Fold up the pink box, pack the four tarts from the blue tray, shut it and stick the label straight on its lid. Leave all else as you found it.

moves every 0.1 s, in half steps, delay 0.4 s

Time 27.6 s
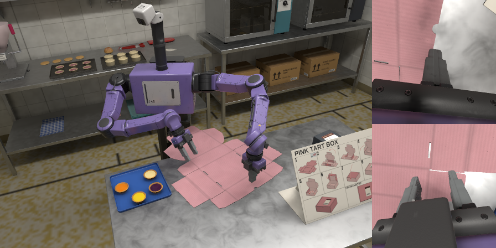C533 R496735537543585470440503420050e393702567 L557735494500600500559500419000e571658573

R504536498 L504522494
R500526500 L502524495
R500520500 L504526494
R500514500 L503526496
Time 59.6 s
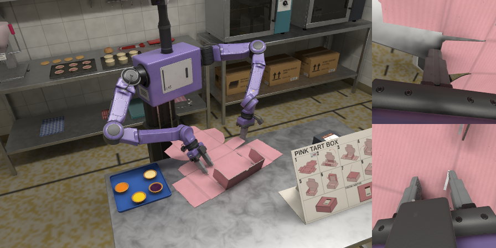C533 R511749534551580469448499415050e403687532 L562747592483598488420479444000e590645663

L453474462510500489500e503480445
L454470464520500473500
L454470464523500465500
R500524500 L453474462526500461500
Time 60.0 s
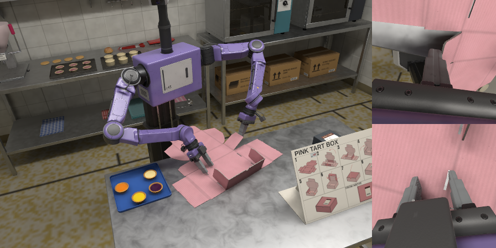C533 R511749534551580469448500415049e403687532 L557741589466591476426458448000e590648672

L452482461526500461500
L450492460522500467500
R500524500 L446502457517500476500
L450520460511500486500e455498402
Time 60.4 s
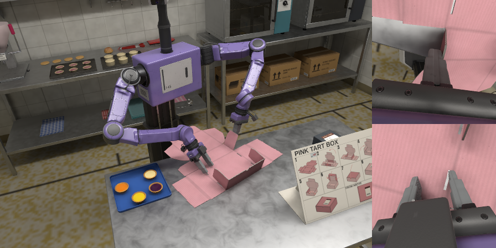C533 R511749534551580469448500415049e403687532 L549735583480597486421475444000e590642660

L455536462e463518422
L464554471e473534442
L474562477e479538455
L485566487e485544469
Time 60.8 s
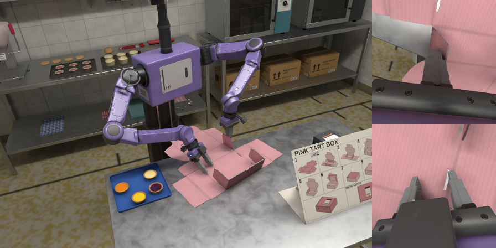C533 R511749534551580469448500415049e403687532 L539734577498600499418498443000e583634636

L497562493e494540483
L501544497
L504524498
hold
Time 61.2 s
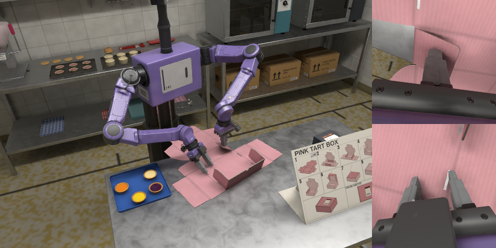C533 R511749534551580469448500415049e403687532 L533743572500600500418500443000e577638624

hold
R500512500505488511500 L504480489
R497496499505472520460 L510458475
R490480498507454528460e504458471 L528450447e497480499
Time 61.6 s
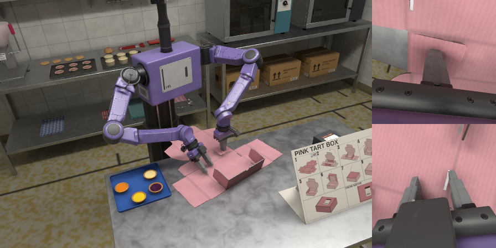C533 R511749534551580469448500415049e403686532 L533749572500600500418500443000e576643622

R480462494505442533460e502448468 L547460422e494496492
R470450492506436535500e501442469 L564476406e490516483
R460450490506432537500e501442473 L574490399e485528474
R455456488507432539477e501448479 L578506399e476540467
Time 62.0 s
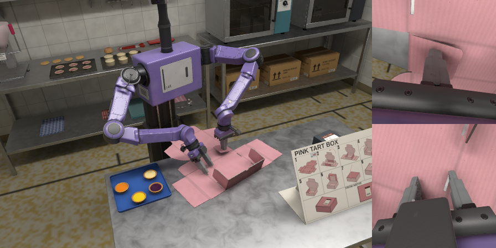C533 R511749534548584475456498410050e404685531 L534745569500600500418500443000e576641622

R449460486507432539500e507456483 L573516403e471548463
R446468488507432539500e511464486 L557534429
R445476491506430535500e510472489 L537544456
R451484495501428526500e504482494 L519544480
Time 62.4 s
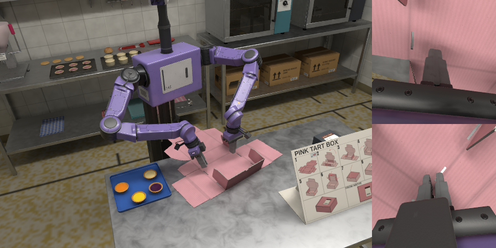C533 R505742532535593493492495400010e404676526 L544741553500600501418500443000e575643620

R461492497498426514500e495490498 L507534492
R465496497494424505500e487496502 L502524499
R468502498494424501500e484500503 L500518500
R468506498494424501500e482502504 L500514500
